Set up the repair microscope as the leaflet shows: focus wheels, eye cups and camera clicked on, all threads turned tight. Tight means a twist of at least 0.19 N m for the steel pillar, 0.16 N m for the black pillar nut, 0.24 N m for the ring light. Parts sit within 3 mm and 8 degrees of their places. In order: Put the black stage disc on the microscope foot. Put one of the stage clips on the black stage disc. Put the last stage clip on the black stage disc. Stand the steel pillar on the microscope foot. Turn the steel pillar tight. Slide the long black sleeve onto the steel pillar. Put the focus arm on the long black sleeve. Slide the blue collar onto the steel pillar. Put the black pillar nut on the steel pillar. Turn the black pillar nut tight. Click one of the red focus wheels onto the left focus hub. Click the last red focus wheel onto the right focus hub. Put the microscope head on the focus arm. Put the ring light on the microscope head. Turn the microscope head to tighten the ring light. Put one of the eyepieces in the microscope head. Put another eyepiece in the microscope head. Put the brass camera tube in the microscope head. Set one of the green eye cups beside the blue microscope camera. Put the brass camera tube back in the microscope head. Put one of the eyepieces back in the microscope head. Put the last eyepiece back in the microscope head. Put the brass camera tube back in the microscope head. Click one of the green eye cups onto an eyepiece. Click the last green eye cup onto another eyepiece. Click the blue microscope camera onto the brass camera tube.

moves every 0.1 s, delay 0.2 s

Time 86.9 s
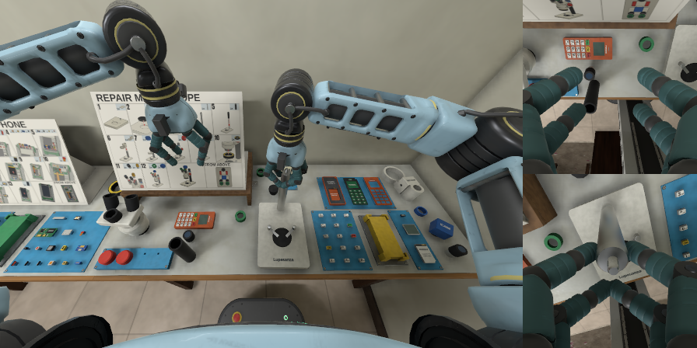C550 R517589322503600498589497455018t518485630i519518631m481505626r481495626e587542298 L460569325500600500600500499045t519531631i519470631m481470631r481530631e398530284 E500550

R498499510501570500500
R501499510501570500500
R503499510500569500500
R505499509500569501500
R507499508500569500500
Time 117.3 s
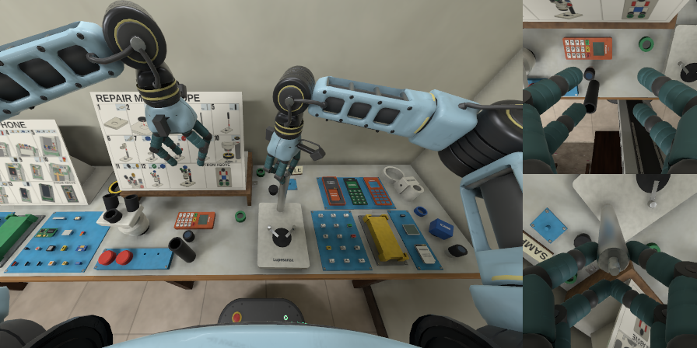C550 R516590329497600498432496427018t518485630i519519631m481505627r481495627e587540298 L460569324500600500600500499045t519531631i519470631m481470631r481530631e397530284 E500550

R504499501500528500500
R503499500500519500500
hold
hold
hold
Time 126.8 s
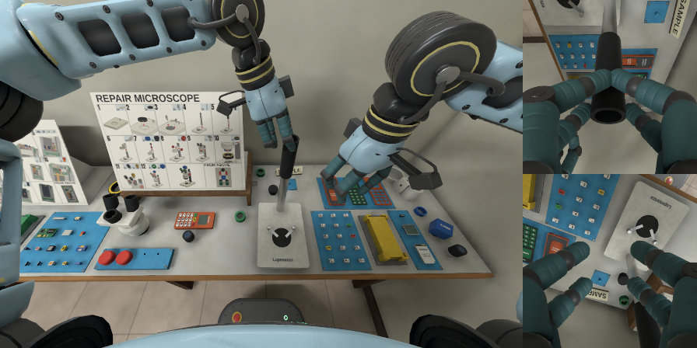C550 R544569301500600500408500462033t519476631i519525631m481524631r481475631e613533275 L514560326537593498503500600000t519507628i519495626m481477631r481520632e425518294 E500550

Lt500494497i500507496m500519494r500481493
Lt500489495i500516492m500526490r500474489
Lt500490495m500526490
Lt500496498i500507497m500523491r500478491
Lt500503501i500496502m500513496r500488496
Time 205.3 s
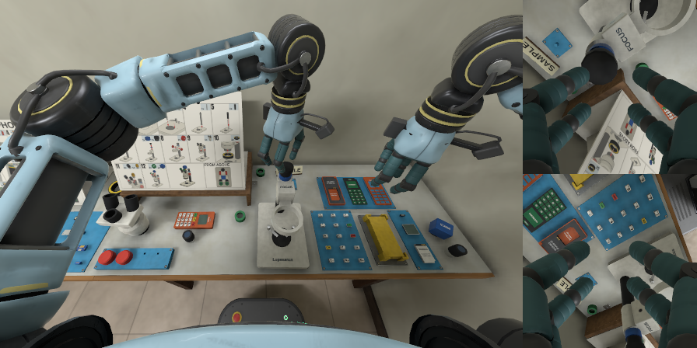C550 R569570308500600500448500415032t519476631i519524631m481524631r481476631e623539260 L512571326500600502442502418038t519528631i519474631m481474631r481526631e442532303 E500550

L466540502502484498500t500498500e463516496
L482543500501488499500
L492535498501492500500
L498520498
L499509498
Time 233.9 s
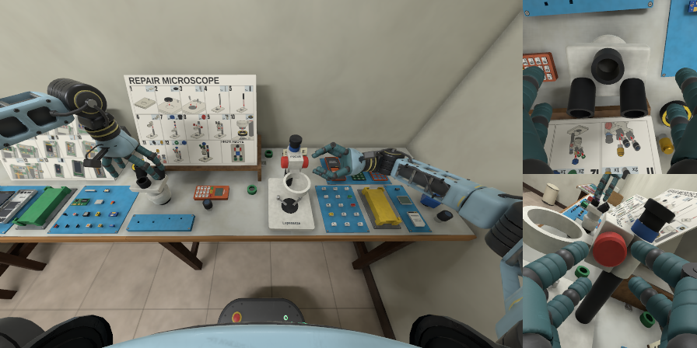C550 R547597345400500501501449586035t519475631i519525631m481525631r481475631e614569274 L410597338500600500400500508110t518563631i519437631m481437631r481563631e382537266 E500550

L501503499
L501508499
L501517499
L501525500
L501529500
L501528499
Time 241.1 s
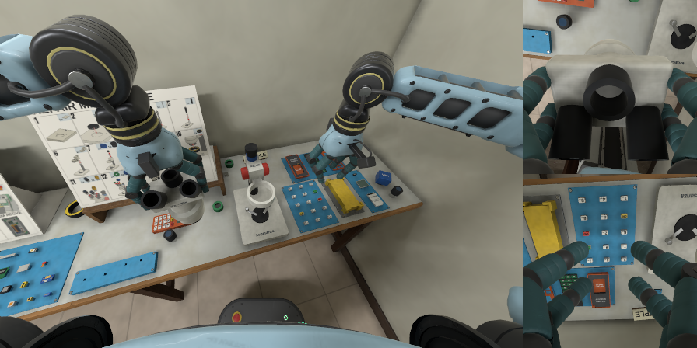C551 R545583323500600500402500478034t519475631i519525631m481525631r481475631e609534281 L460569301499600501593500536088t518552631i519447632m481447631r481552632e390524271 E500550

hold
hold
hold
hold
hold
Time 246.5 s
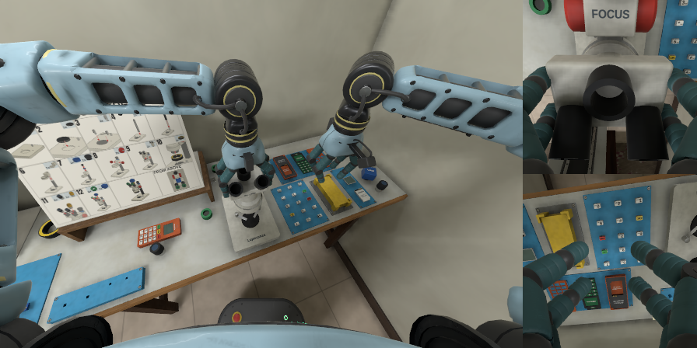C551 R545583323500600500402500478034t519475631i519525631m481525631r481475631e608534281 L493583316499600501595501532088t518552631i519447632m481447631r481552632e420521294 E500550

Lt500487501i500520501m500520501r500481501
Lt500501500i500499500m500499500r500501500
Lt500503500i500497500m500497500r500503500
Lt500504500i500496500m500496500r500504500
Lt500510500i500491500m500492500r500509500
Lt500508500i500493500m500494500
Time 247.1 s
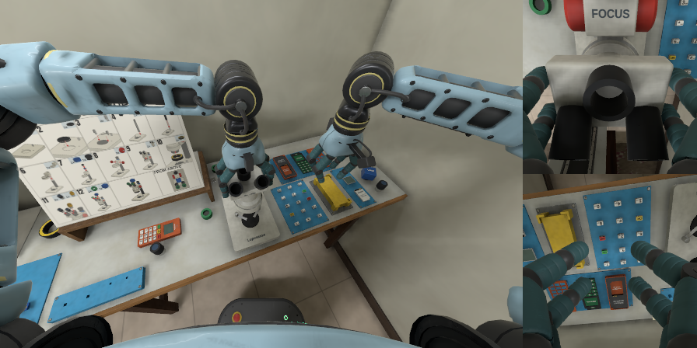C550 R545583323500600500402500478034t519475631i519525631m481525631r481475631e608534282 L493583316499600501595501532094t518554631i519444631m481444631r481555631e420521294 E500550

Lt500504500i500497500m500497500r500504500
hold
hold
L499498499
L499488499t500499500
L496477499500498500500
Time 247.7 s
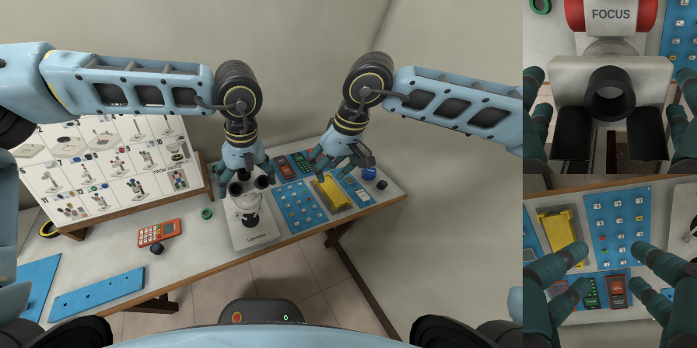C550 R545583323500600500402500478034t519475631i519525631m481525631r481475631e608534282 L493583316499600501595501532109t518563631i519438631m481438631r481562631e420521294 E500550

L481467501500492500500
L462463504500484499500e471489480
L442468508500477499500e458494473
L430477509500472500500e453501469
L424486510500468501500e453508468
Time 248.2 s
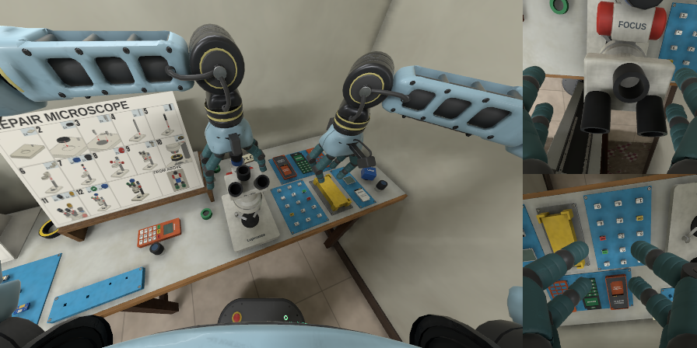C551 R545583323500600500402500478034t519475631i519525631m481525631r481475631e608535281 L485572318500600501590500543108t518562631i519438631m481438631r481562631e415518291 E500550

L423491510500465501500e456512467
L423493509500461501500e460514466
L422493507500459501500e464516466
L422493505500457501500e469517467
L423494504499457501500e474517470
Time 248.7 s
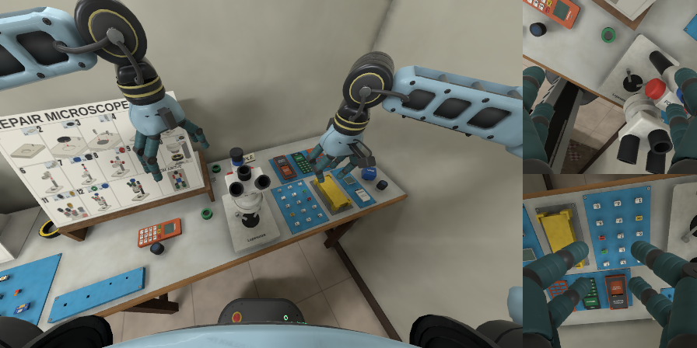C550 R545583323500600500402500478034t519475631i519525631m481525631r481475631e609534281 L452566323500600501557499582108t518562631i519438631m481438631r481562631e395521276 E500550

L425494503499456501500
L427494501500456501500
L428493500500455501500
L428493498500455501500
L429493497499455501500
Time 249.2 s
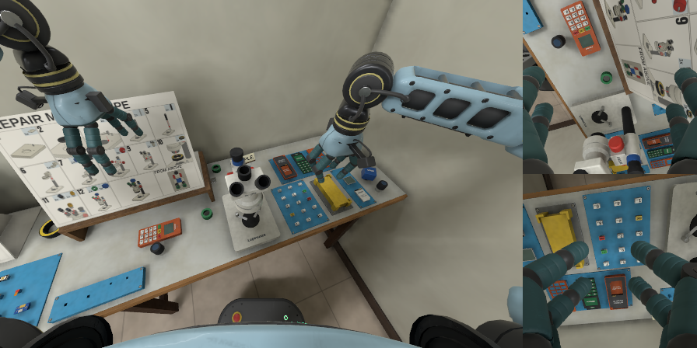C550 R545583323500600500402500478034t519475631i519525631m481525631r481475631e609535282 L419563325501600501494499600108t518562631i519438631m481438631r481562631e382529262 E500550

L429493496499456501500
L428493495499456502500
L427493493500455502500e497502492
L426492491500455502500
L425492488500456501500
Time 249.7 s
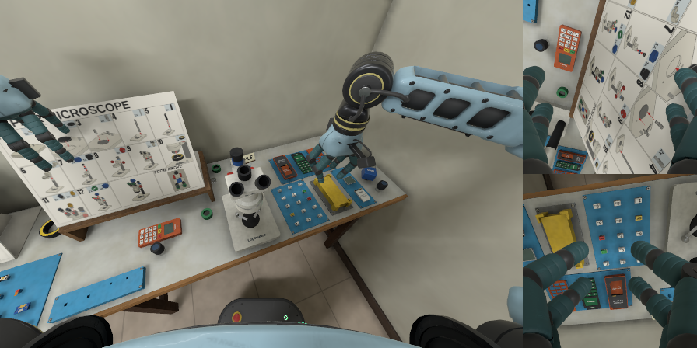C550 R545583323500600500402500478034t519475631i519525631m481525631r481475631e609535282 L387560325501600500433501574108t518562631i519438631m481438631r481562631e378535255 E500550

L425491485499457501500
L425492482499459502500
L425496479499461502500
L428504478499463502500
L438522479500466502500
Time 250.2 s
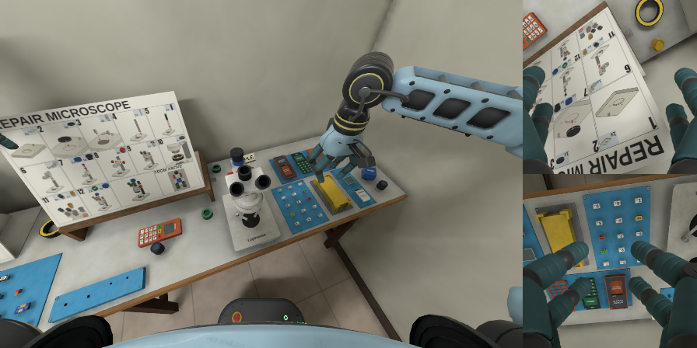C550 R545583323500600500402500478034t519475631i519525631m481525631r481475631e609535282 L354557320502600500402502518108t518562631i519438631m481438631r481562631e378535254 E500550

L450542482499470502500
L467560488499477503500
L482571493500483502500
L493575496500490502500
L499577497
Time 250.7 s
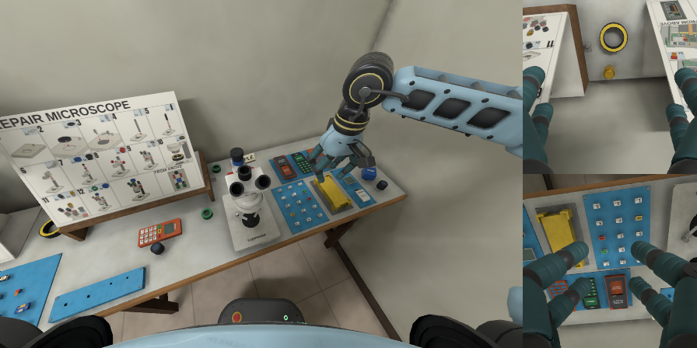C550 R545583323500600500402500478034t519475631i519525631m481525631r481475631e609535282 L331573313501600500404501472108t518562631i519438631m481438631r481562631e379536257 E500550

L501577498
L502577499
L501576499
L501572498
L500559498
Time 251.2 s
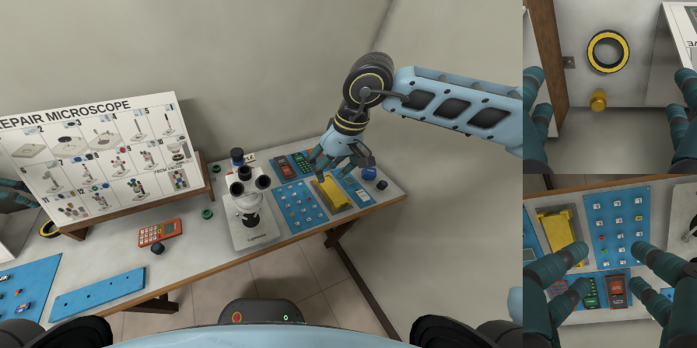C550 R545583324500600500402500478034t519475631i519525631m481525631r481475631e609535282 L330607313500600499406500466108t518562631i519438631m481438631r481562631e376547252 E500550

L501543498
L501524499
L501510499
hold
hold
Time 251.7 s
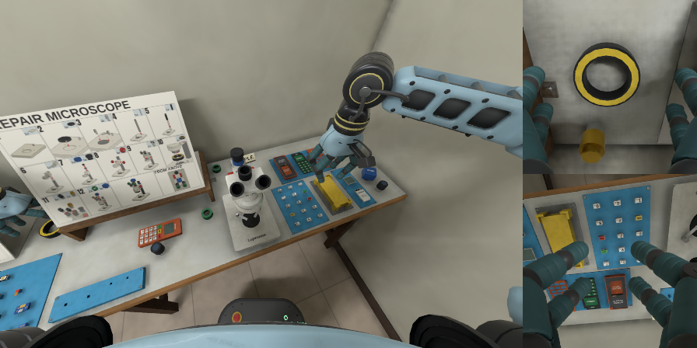C550 R545583323500600500402500478034t519475631i519525631m481525631r481475631e609535282 L330628312500600500406500466108t518562631i519438631m481438631r481562631e377552256 E500550

hold
hold
hold
L503499499
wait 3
L502502499t500494500i500504500m500505500r500496500
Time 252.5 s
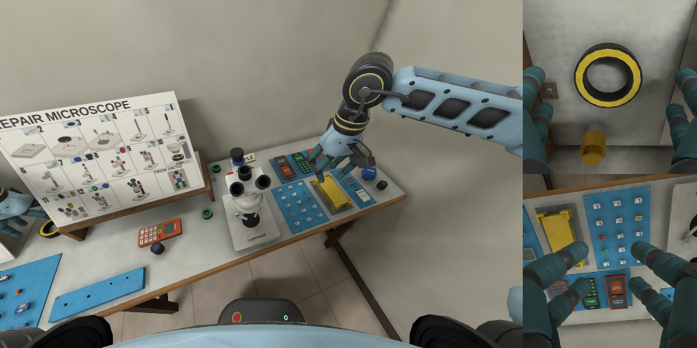C550 R545583323500600500402500478034t519475631i519525631m481525631r481475631e609535282 L330629313500600500406500467108t518562631i519438631m481438631r481562631e377552255 E500550

L502505499t500487500i500511500m500512500r500489500
L503509499t500487500i500511500m500512500r500489500
L502512499t500495500i500511499m500511499r500490499
L502513500t500496500i500503499m500504499r500497499
L502513499t500497500i500504500m500504500r500496500
L502510499i500503500m500504500
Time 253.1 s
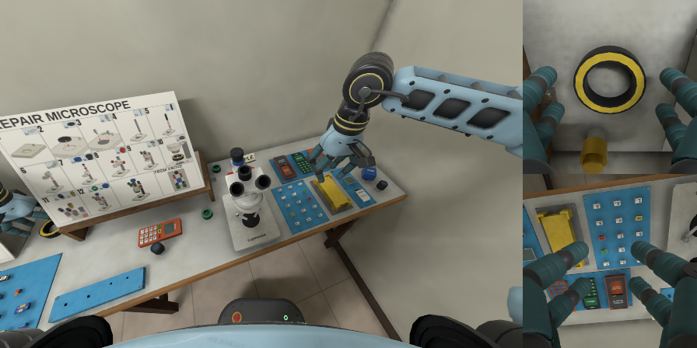C550 R545583323500600500402500478034t519475631i519525631m481525631r481475631e609535282 L330632313500600500406500467084t518549631i519449631m481450631r481551632e377553256 E500550

L501507499t500493501i500511501m500512501r500489501
L501503499t500499500i500502500m500501500r500498500
Lt500501500
hold
hold
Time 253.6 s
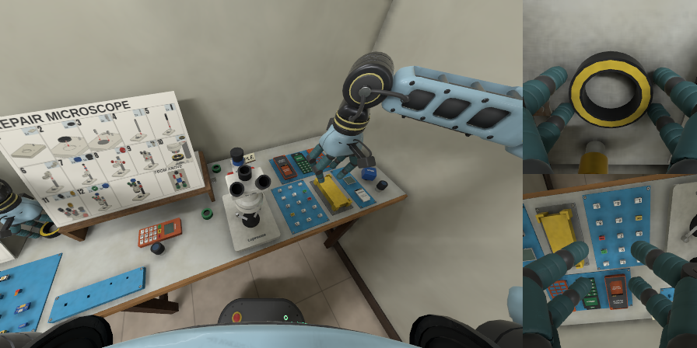C550 R545583323500600500402500478034t519475631i519525631m481525631r481475631e609535282 L331637313500600500406500467070t518543631i519457632m481459631r481543632e378554258 E500550

hold
Lt500494500i500506500m500507500r500495500
Lt500488500i500512500m500513500r500489500
Lt500488500i500512500m500513500r500489500
Lt500488500i500512500m500512500r500489500
Lt500498500i500503500m500503500r500498500
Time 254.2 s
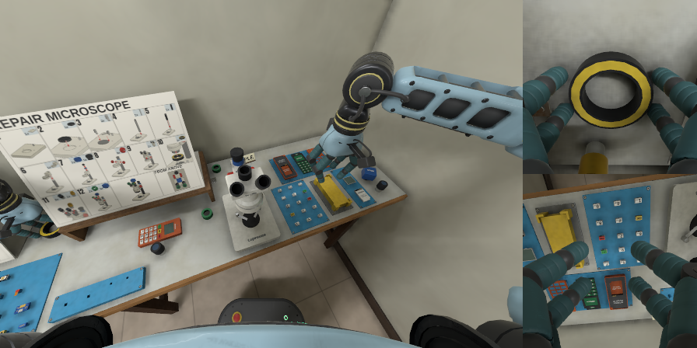C550 R545583323500600500402500478034t519475631i519525631m481525631r481475631e609535282 L331637313500600500406500467065t518540631i519459631m481460631r481542631e378554258 E500550

Lt500493499i500511499m500511499r500490499
Lt500488498i500519497m500520497r500482497
Lt500486497i500522495m500522495r500479496
hold
Li500521496
L501497499i500520496m500521496
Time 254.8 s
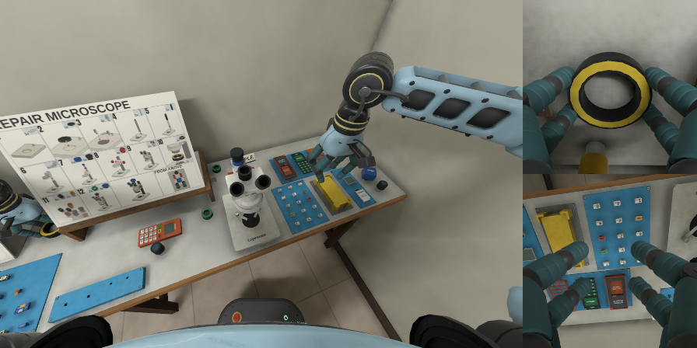C550 R545583323500600500402500478034t519475631i519525631m481525631r481475631e609535282 L331637313500600500406500467056t519536631i519464631m481465631r481536631e378554258 E500550

L501488499
L501475499
L501455499
L502439499
L502428499
L502422499
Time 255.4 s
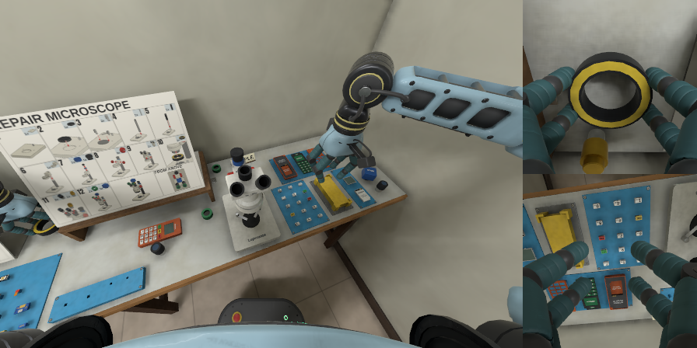C550 R545583323500600500402500478034t519475631i519525631m481525631r481475631e609534282 L331629313500600500406500467056t519536631i519464631m481465631r481536631e377552255 E500550

L501420499
L503421498500503500500
L511424496500515500500
L522431494499528500500
L537447490499538500500
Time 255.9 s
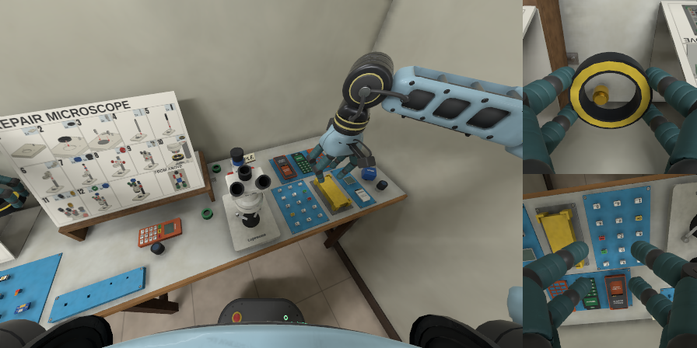C550 R545583324500600500402500478034t519475631i519525631m481525631r481475631e609535282 L331596313500600501405500467056t519536631i519464631m481465631r481536631e375547250 E500550

L547466487499543500500
L552484485499545500500
L552495486499545499500
L551502487499545499500
L549506488499546499500
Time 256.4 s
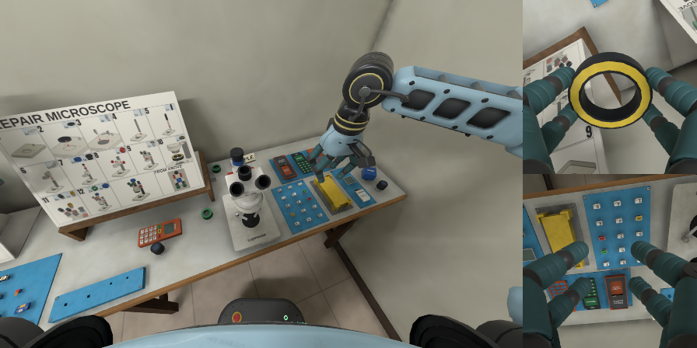C550 R545583323500600500402500478034t519475631i519525631m481525631r481475631e609535282 L345575309499600501402499520056t519536631i519464631m481465631r481536631e374548243 E500550

L548507489499546499500e502514485
L547507490499546498500
L546507491500545498500
L545508492500545499500
L544509494499546499500
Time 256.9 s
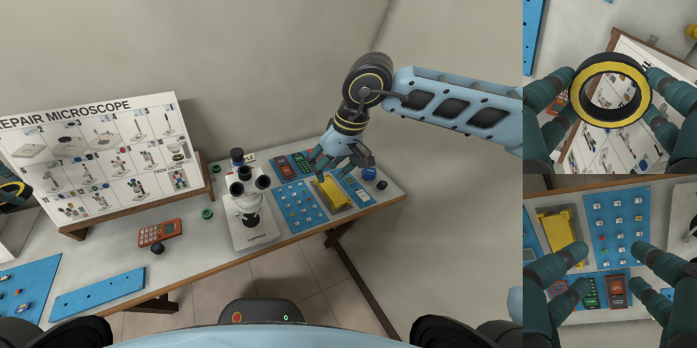C550 R545583324500600500402500478034t519475631i519525631m481525631r481475631e609535282 L366577304499600500437499578056t519536631i519464631m481465631r481536631e374555234 E500550

L544509495499546499500
L545509496499546499500
L545509497500545499500
L546510499499545499500e499498506
L546511501499546499500e499497511
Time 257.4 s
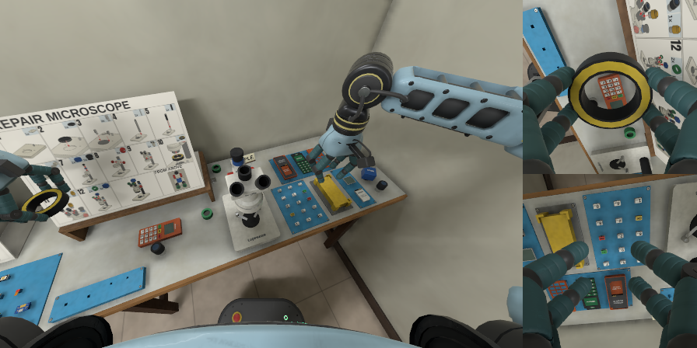C550 R545583324500600500402500478034t519475631i519525631m481525631r481475631e609535282 L385581301499600500501500600056t519536631i519464631m481465631r481536631e374556231 E500550

L547512504499546499500
L548513507500546498500
L549515512500545498500
L550517517500545499500
L551519524500544499500
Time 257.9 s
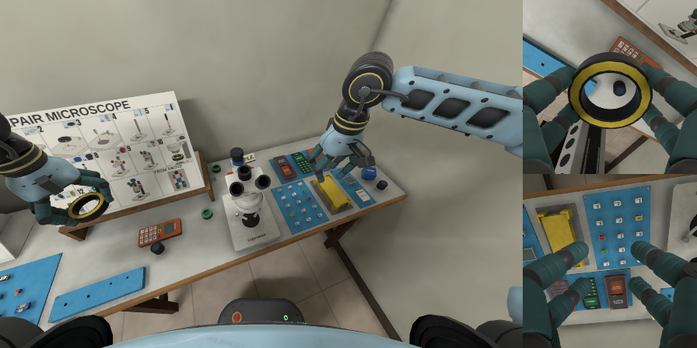C550 R545583324500600500402500478034t519475631i519525631m481525631r481475631e609534282 L405586303499600500565501576056t519536631i519464631m481465631r481536631e374554236 E500550

L550521530499542499500
L541519530500534499500
L531516525500525499500e513483539
L518509515
L509504506501506499500
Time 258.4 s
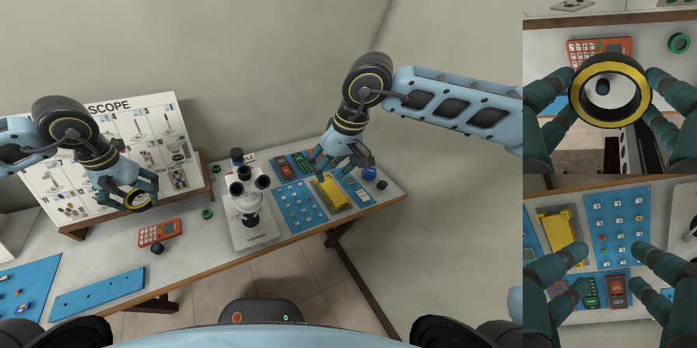C550 R545583324500600500402500478034t519475631i519525631m481525631r481475631e609534282 L425595313499600500597501523056t519536631i519464631m481465631r481536631e377544255 E500550

hold
L501500499
hold
L500499499500500499500
hold
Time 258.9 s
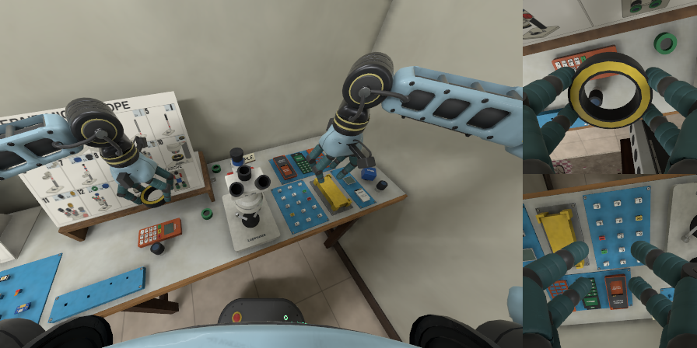C550 R545583323500600500402500478034t519475631i519525631m481525631r481475631e609535282 L430597317499600500599501511056t519536631i519464631m481465631r481536631e379541261 E500550

R500497499 L501497499
R500492499e499493501 L501492499e501491502
R501483499e500484501 L501483499e501482502
R501475499e500476500 L500475499e501474502
R501469498e499472500 L500468498e501472501
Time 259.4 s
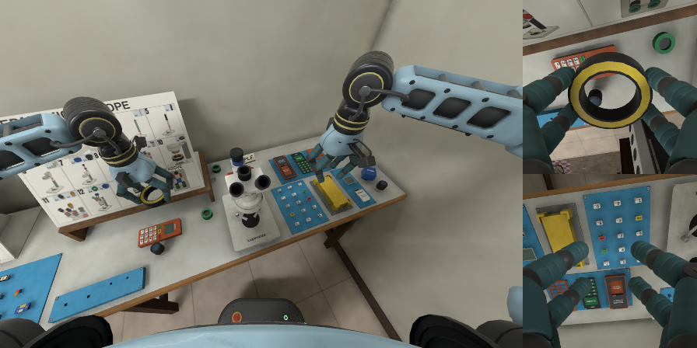C550 R545583323500600500402500478034t519475631i519525631m481525631r481475631e609534282 L430597317500600500599500511056t519536631i519464631m481465631r481536631e379541260 E500550

R500469498e499473500 L500468498t499487498i501520496m501521495r501481496e501473502
R500471499e499474501 L501471499i501520496m501521495r501481496e501474502
R500473499e499474501 L501473499i501520496m501521495r501481496e501474502
R501475499e499475501 L500474499i501520496m501521495r501481496e501474502
R501476499e500475501 L500475499i501520496m501521495r501481496e501474502
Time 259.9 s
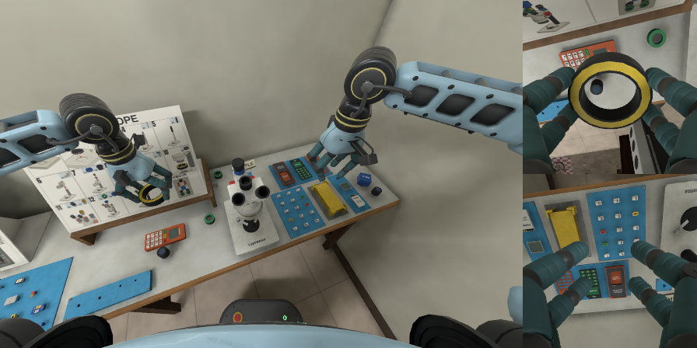C550 R545581323500600500402500478034t519475631i519525631m481525631r481475631e609534282 L430595317500600500599500511056t519536631i519464631m481465631r481536631e379541260 E500550

R501481499e500477501 L500481499i501520497m501521496r501481497e501475502
R500488499 L501489499i501520497m501521496r501481497
L501495499i501520497m501521496r501481497
Li501520496m501521496r501481497
R501499499 Li501520496m501521496r501481497
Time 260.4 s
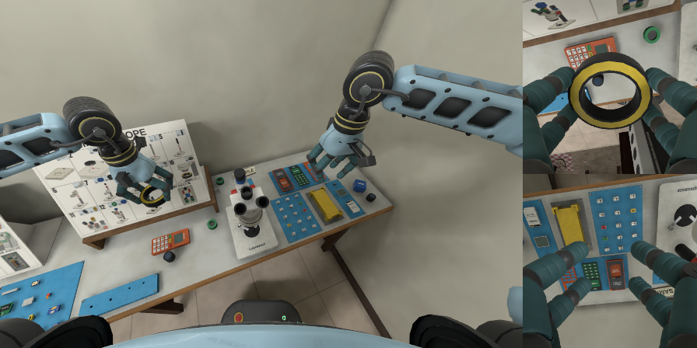C550 R545583324500600500402500478034t519475631i519525631m481525631r481475631e609534282 L430597318500600500599500511056t518536631i519464631m481465631r481536631e379541260 E500550

Li501520496m501521496r501481497
Li501520496m501521496r501481497
R501500498t500495500i500505500m500505500r500495500 L501499499i501520496m501521496r501481497
R504506499500505504500t500483500i500517500m500517500r500483500 L508498503i501520496m501521496r501481497
R507514500499511508500t500474500i500526500m500526500r500474500 L518497509i501520496m501521496r501481497
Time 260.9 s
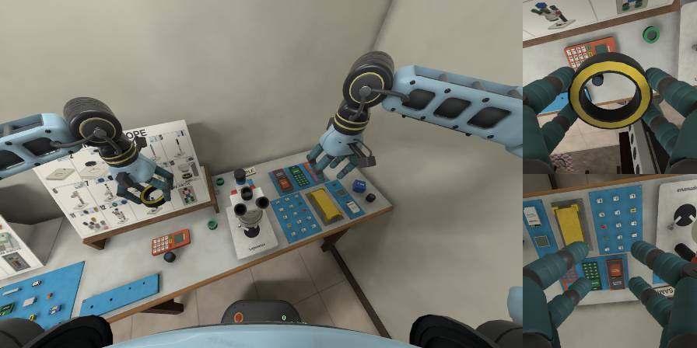C550 R545583323500600500402500478035t519475631i519525631m481525631r481475631e609534282 L430597317500600500599500511056t518536631i519464631m481465631r481536631e379541260 E500550

R512523501496519515500 L535495518i501520496m501521496r501481497
R516529502493526521500 L550494525i501520496m501521496r501481497
R518531502490532524500 L562493529i501520496m501521496r501481497
R518530502488534525500 L568492529i501520496m501521496r501481497e547481554
R516529501485534526500 L571492525i501520496m501521496r501481497e553482550
